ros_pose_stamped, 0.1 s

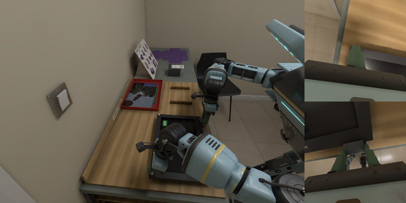R 467 -144 67, 6 7 -100, -1 -100 -7, 45. L 733 187 85, 37 0 -93, -1 -100 -1, 0. Base. Camera 679 534 656, 9 -81 -57, -99 -10 -2
right_pose: {position: {x: 0.4672, y: -0.1441, z: 0.0666}, orientation: {x: -0.999, y: 0.008, z: -0.030, w: 0.036}}
right_gripper: {position: 0.0448}
left_pose: {position: {x: 0.7325, y: 0.1867, z: 0.0849}, orientation: {x: -0.982, y: 0.003, z: -0.188, w: 0.003}}
left_gripper: {position: 0.0000}
base: {forward: 0.0000, left: 0.0000, turn_left: 0.000}

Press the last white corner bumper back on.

right_pose: {position: {x: 0.4679, y: -0.1437, z: 0.0636}, orientation: {x: -1.000, y: 0.008, z: -0.005, w: 0.017}}
right_gripper: {position: 0.0303}
left_pose: {position: {x: 0.7325, y: 0.1867, z: 0.0819}, orientation: {x: -0.982, y: 0.002, z: -0.188, w: 0.003}}
